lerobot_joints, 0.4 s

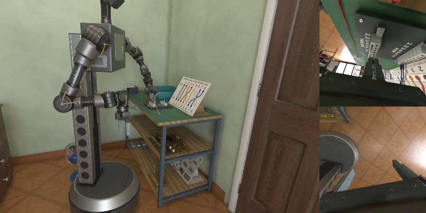R joints -29 9 -3 133 -34 -100 6, 224 -274 805, 11 -19 -98, 56 -80 22, 110. L joints 47 78 -104 112 -7 6 41, 339 353 848, 29 -62 -73, 90 43 0, 5. Torso joints 833. Base. Camera 459 -1265 1265, -3 96 -28, 100 5 5
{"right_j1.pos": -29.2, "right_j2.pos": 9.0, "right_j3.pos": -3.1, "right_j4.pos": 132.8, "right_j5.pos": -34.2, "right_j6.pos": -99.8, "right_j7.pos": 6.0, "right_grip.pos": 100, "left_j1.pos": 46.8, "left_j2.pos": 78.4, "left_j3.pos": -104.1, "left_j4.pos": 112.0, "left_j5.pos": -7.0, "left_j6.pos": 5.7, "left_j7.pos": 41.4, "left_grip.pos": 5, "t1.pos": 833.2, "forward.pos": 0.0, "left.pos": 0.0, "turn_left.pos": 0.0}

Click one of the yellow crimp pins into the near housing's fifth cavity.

{"right_j1.pos": -29.1, "right_j2.pos": 9.0, "right_j3.pos": -3.2, "right_j4.pos": 132.8, "right_j5.pos": -34.2, "right_j6.pos": -99.9, "right_j7.pos": 6.0, "right_grip.pos": 100, "left_j1.pos": 45.9, "left_j2.pos": 77.4, "left_j3.pos": -104.3, "left_j4.pos": 110.4, "left_j5.pos": -6.1, "left_j6.pos": 6.2, "left_j7.pos": 41.0, "left_grip.pos": 0, "t1.pos": 833.0, "forward.pos": 0.1, "left.pos": 0.1, "turn_left.pos": 0.0}
